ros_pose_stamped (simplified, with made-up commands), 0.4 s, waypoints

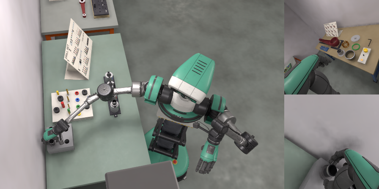R 484 -736 110, 0 0 -100, 49 -87 0, 46, tips 15 16 124, 23 78 125, 7 77 125, -10 40 66, -21 39 60. L 437 153 539, 0 0 -100, -100 0 0, 96, tips 15 12 123, 21 -106 124, 4 -106 125, -13 -107 122, -28 -104 102. Base. Camera 966 -86 1834, -52 -10 -85, -31 95 8
right_pose: {position: {x: 0.4835, y: -0.7362, z: 0.1099}, orientation: {x: -0.967, y: -0.255, z: 0.002, w: 0.000}}
right_gripper: {position: 0.0462}
right_thumb: {thumb_x: 0.0149, thumb_y: 0.0164, thumb_z: 0.1241}
right_index: {index_x: 0.0234, index_y: 0.0777, index_z: 0.1253}
right_middle: {middle_x: 0.0067, middle_y: 0.0774, middle_z: 0.1251}
right_ring: {ring_x: -0.0099, ring_y: 0.0404, ring_z: 0.0660}
right_little: {little_x: -0.0212, little_y: 0.0386, little_z: 0.0596}
left_pose: {position: {x: 0.4372, y: 0.1531, z: 0.5394}, orientation: {x: 0.707, y: -0.707, z: 0.001, w: 0.000}}
left_gripper: {position: 0.0960}
left_thumb: {thumb_x: 0.0150, thumb_y: 0.0120, thumb_z: 0.1231}
left_index: {index_x: 0.0211, index_y: -0.1057, index_z: 0.1242}
left_middle: {middle_x: 0.0040, middle_y: -0.1062, middle_z: 0.1253}
left_ring: {ring_x: -0.0125, ring_y: -0.1069, ring_z: 0.1215}
left_little: {little_x: -0.0281, little_y: -0.1044, little_z: 0.1022}
base: {forward: 0.0000, left: 0.0000, turn_left: 0.000}

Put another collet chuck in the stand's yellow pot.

right_pose: {position: {x: 0.4834, y: -0.7363, z: 0.1089}, orientation: {x: -0.967, y: -0.255, z: 0.002, w: 0.000}}
right_gripper: {position: 0.0388}
right_thumb: {thumb_x: 0.0149, thumb_y: 0.0214, thumb_z: 0.1241}
right_index: {index_x: 0.0234, index_y: 0.0727, index_z: 0.1253}
right_middle: {middle_x: 0.0067, middle_y: 0.0724, middle_z: 0.1251}
right_ring: {ring_x: -0.0101, ring_y: 0.0403, ring_z: 0.0654}
right_little: {little_x: -0.0208, little_y: 0.0386, little_z: 0.0596}
left_pose: {position: {x: 0.4375, y: 0.1534, z: 0.5393}, orientation: {x: 0.707, y: -0.707, z: 0.001, w: 0.000}}
base: {forward: 0.0001, left: 0.0000, turn_left: 0.000}
